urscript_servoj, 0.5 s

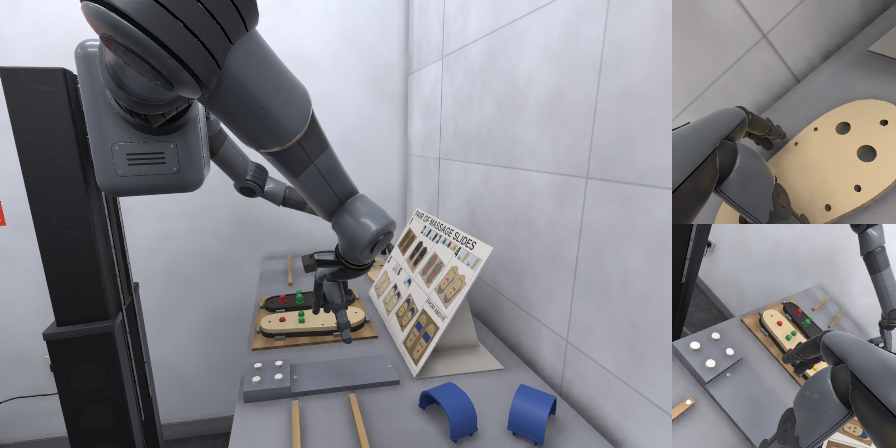R joints 35 92 -72 133 105 -36 -67, 327 -218 156, 0 0 -100, -11 99 0, 96, tips 17 -13 122, 29 107 123, 6 107 125, -13 40 67. L joints 28 35 -32 54 48 -32 -1, 657 367 27, 1 0 -100, -99 16 -1, 96, tips 17 12 122, 29 -106 124, 6 -107 125, -13 -40 67. Torso joints 816. Base. Camera 174 -812 479, 26 94 -23, 96 -27 -3
servoj([0.6058, 1.6089, -1.2496, 2.3289, 1.8292, -0.6287, -1.1761]) # right
rq_move(0) # right
set_thumb([0.017, -0.013, 0.122]) # right
set_index([0.029, 0.107, 0.123]) # right
set_middle([0.006, 0.107, 0.125]) # right
set_ring([-0.013, 0.040, 0.067]) # right
servoj([0.4863, 0.6108, -0.5659, 0.9436, 0.8383, -0.5601, -0.0134]) # left
rq_move(0) # left
set_thumb([0.017, 0.012, 0.122]) # left
set_index([0.029, -0.106, 0.124]) # left
set_middle([0.006, -0.107, 0.125]) # left
set_ring([-0.013, -0.040, 0.067]) # left
set_torso([0.816])
set_base([0.000, 0.000, 0.0000])

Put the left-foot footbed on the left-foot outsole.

set_thumb([0.017, -0.014, 0.122]) # right
set_middle([0.006, 0.106, 0.125]) # right
set_ring([-0.013, 0.040, 0.066]) # right
servoj([0.5100, 0.5826, -0.5789, 0.8686, 0.8695, -0.5241, -0.0572]) # left
set_ring([-0.013, -0.040, 0.066]) # left
set_base([0.000, 0.000, -0.0004])
